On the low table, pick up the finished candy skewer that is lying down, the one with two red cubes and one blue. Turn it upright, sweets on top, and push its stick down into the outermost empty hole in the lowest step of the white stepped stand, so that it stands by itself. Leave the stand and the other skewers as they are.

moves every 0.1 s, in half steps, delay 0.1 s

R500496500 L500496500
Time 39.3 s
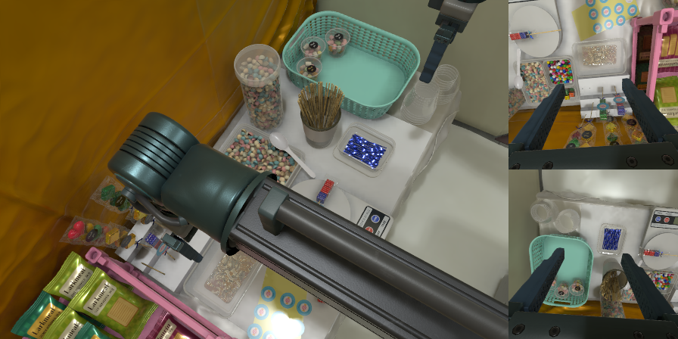C566 R559642360500600500447500415080e579579344 L470642289501600500447500415080e491579277

R494496494499494504500 L500496500501500503500
R485496489498486508495 L500496500504500508500
R471496478498476514500 L497494501508500513500
R461494473496464520496 L495492503511500518500
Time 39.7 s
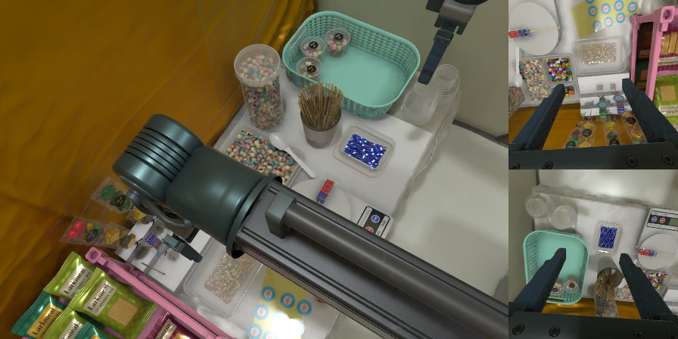C566 R557642358497600499453497412075e579579343 L470642289497600501447500415080e492579276

R452490466494456525500 L491490501514500521500
R447486462493450529497 L489486501517500525500
R444482459494446532500 L487482500517500526500
R444478459494446532496 L487478502516500528500
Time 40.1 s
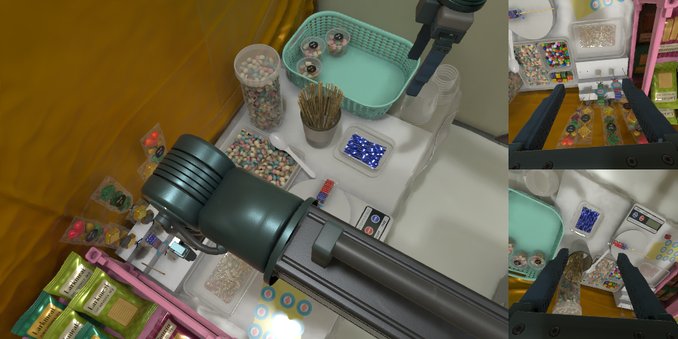C566 R545640350478597489491487401068e579579341 L468640290479597513447500415080e501579269

R446476457492446531500 L484474503518500529500
R448472458492446531497 L483470501519500527500
R450470459492446531500 L483466501517500526500
R450468459492446531496 L481464500517500526500
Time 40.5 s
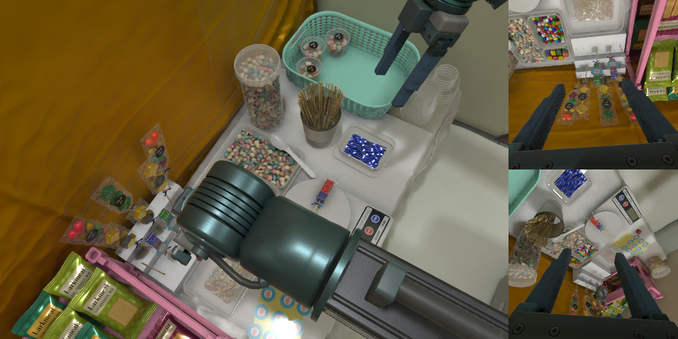C566 R535636342466591475527484405061e577579342 L464636290463590523447500415080e507579264

R450466459492446531500 L477460499516500528500
R449464456492446531497 L473456498518500529500
R453464457493448529500 L472454497517500526500
R456466461493452527500 L470456495515500524500
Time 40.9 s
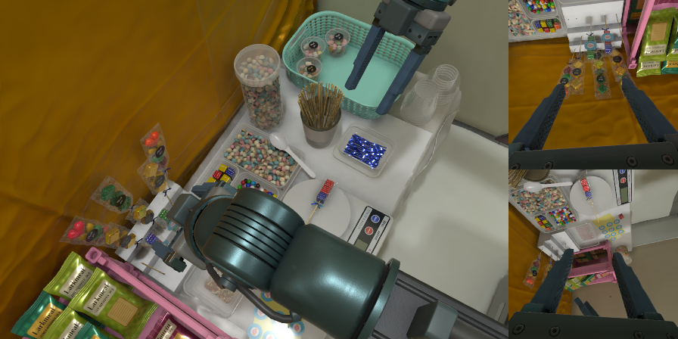C566 R523629332461579453568490427054e568579347 L459627290445576534447500415080e514579257

R464470467495460523500 L474460496512500521500
R469474471494468519497 L478466497511500518500
R478480478496476513500 L484472497508500513500
R484486484497484510500 L488480498506500508500
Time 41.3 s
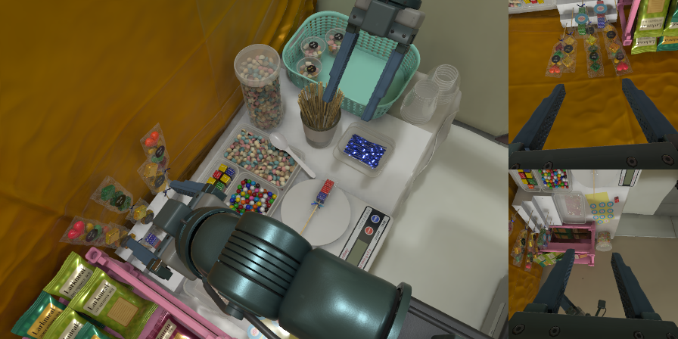C566 R517624326464572441584498446051e560579349 L454621290436566540447500415080e515579253

R492490491500490506500 L494486498
hold
hold
hold
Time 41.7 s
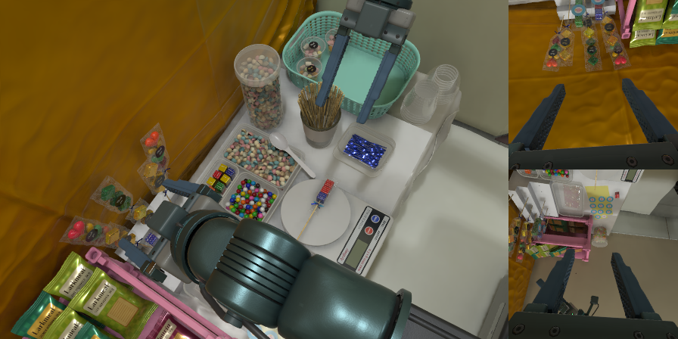C566 R515623325464571439587500450051e559579349 L453620289435565540447500415080e515579253

R500496500
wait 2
L502494501
L502494501501500503500
hold
L501496498500500500500
hold
R503498499 L501500498
R503506499e500510500 L502506501e500510500
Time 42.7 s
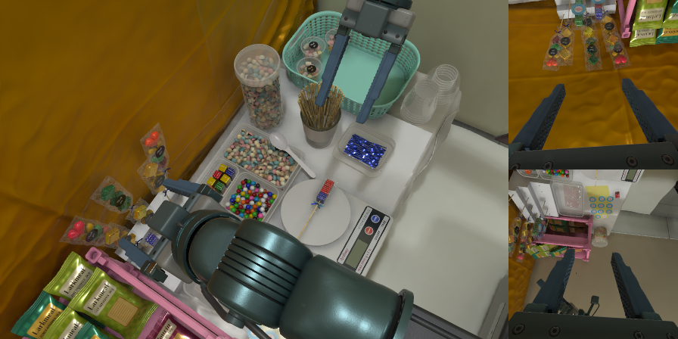C566 R516623325464571439587500450051e559579349 L453619290435564541447500415080e515579253

R500514500e499518502 L500514500e500518500
R500524500e497528501 L500524500e500528500
R500532500e499536502 L501532498e501536498
R503542499e498542499 L503540499e498542499
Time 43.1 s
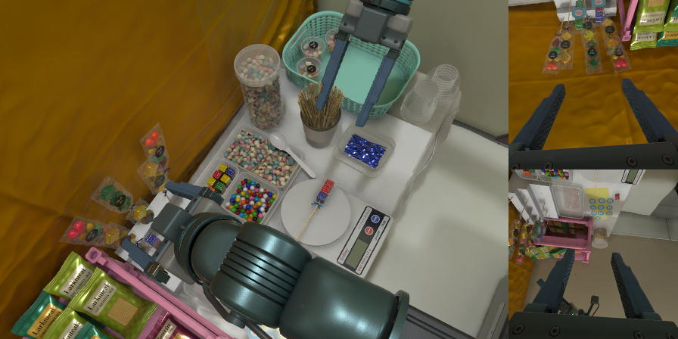C566 R516628325464571439587500450051e559584349 L453624290435564541447500415080e515584253

R501548498e499546497 L503548499e497546501
R501556498e496546494 L500556500e492546504
R500554500e497546497 L500554500e495546503
R502552501e498546499 L500550500e497546501
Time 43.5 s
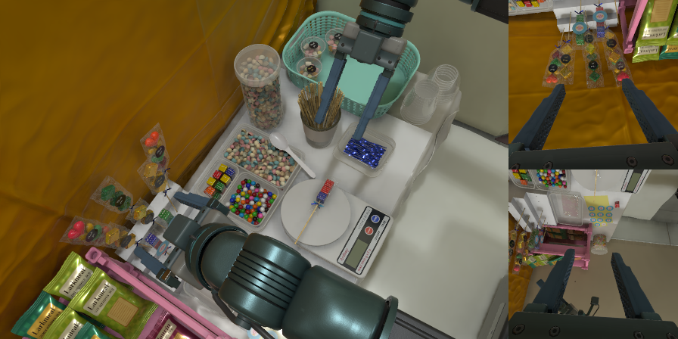C566 R516638325465572440587500450051e558594348 L453634290436565540447500415080e514594253

R502548501e499546502 L503548499e500546500
R502550501e500546500 L503550499e498546499
R500550500e498546499 L503550499e498546499
R500550500e498546499 L500548500e497546501
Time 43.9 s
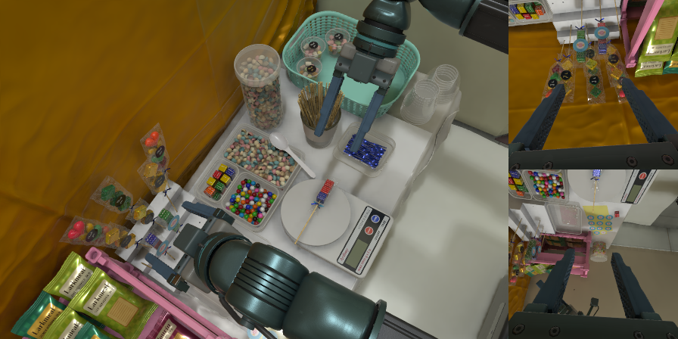C566 R516648325465572440587500450051e558604348 L453644289436566540447500415080e514604253

R501548498e498546499 L500548500e497546501
R503548499e500546500 L500548500e498546499
R502548501e500546500 L502548501e498546499
R500550500e497546501 L500548500e498546499
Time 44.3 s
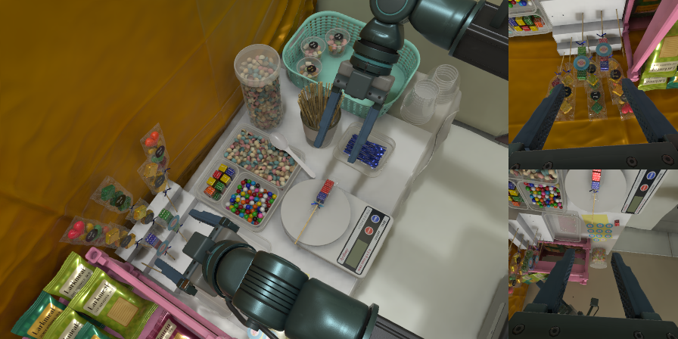C566 R516658325465572440587500450051e559614348 L453654290436566540447500415080e514614253

R500548500e498546499 L501548498e498546499
R500548500e498546499 L501548498e498546499
R502550501e498546499 L502550501e498546499
R501548498e498546499 L502548501e497546501
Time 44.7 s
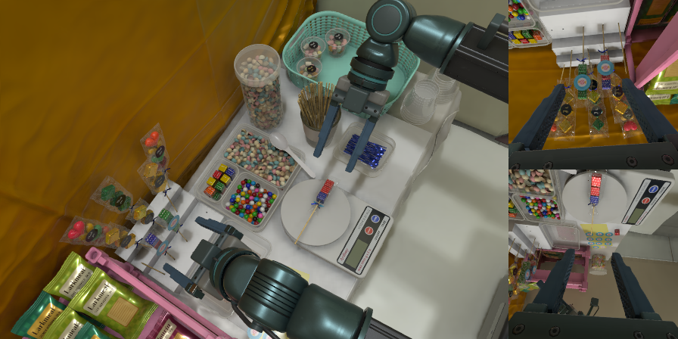C566 R516668325465572440587500450051e558624348 L453664289436566540447500415080e514624253

R501548498e498546499 L500548500e498546499
R500548500e498546499 L501548498e498546499
R502550501e498546499 L500548500e498546499
R502550501e500546500 L500548500e498546499
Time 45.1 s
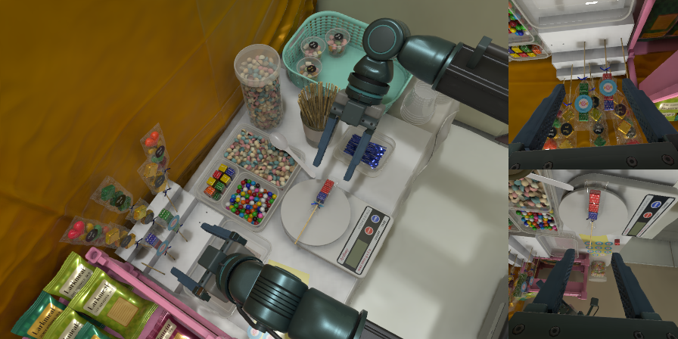C566 R516678325465572440587500450051e558634348 L453674289436566540447500415080e514634253

R500548500e500546500 L500548500e498546499
R500546500e499546502 L503546499e501546498
R500542500e501546503 L503540499e503546497
R500534500e503542505 L500532500e503542497
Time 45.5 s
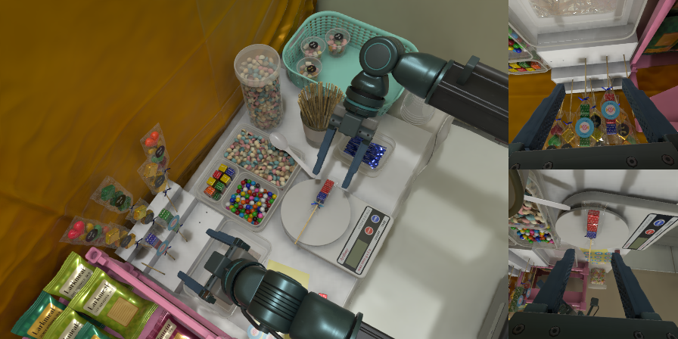C566 R516688325465572440587500450051e559644349 L453684289436565540447500415080e515644253

R500524500e501530503 L500522500e501530498
R503510499e502516501 L500512500e500516500
R503502499
hold
